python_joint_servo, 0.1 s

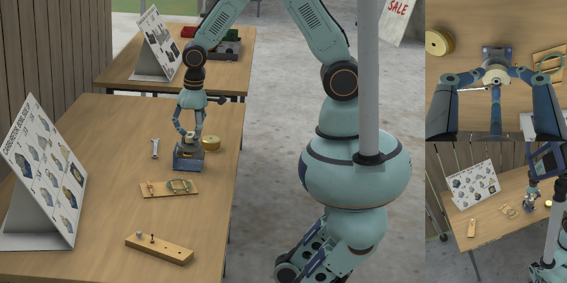R joints -1 21 118 -3 32 -57, 413 2 114, 3 -2 -100, 50 87 -1, 40, tips 0 -31 146, 28 15 146, -19 11 144. Torso joints 277. Base. Camera 198 1832 852, 7 -92 -38, -99 -10 4
arm.servo_j([-0.019, 0.359, 2.065, -0.048, 0.556, -0.994])
arm.gripper.move(0.040)
arm.move_thumb(0.000, -0.031, 0.146)
arm.move_index(0.028, 0.015, 0.146)
arm.move_middle(-0.019, 0.011, 0.144)
torso.move(0.277)
base.move(0.000, 0.000, 0.000)

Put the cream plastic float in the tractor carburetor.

arm.servo_j([-0.019, 0.362, 2.059, -0.048, 0.556, -0.993])
arm.gripper.move(0.025)
arm.move_thumb(0.000, -0.023, 0.144)
arm.move_index(0.020, 0.012, 0.144)
